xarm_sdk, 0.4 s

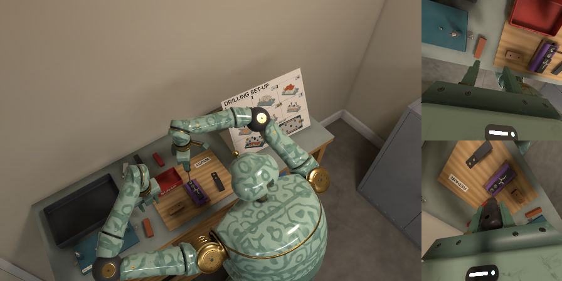R 457 111 197, -1 1 -100, -84 55 1, 33. L 402 315 163, 1 1 -100, -1 -100 -1, 50. Base. Camera -222 366 1269, 53 -29 -79, -55 -83 -6
right.set_servo_cartesian([456.7, 110.6, 196.9, 179.4, 0.3, -123.0])
right.set_gripper_position(256)
left.set_servo_cartesian([401.7, 314.5, 163.3, -179.7, -0.5, -0.4])
left.set_gripper_position(390)
base.move(0.0, 0.0, 0.0)

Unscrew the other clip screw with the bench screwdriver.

right.set_servo_cartesian([458.3, 111.1, 194.3, 179.7, 0.7, -69.7])
right.set_gripper_position(0)
left.set_servo_cartesian([402.0, 314.7, 163.1, -179.7, -0.5, -0.4])
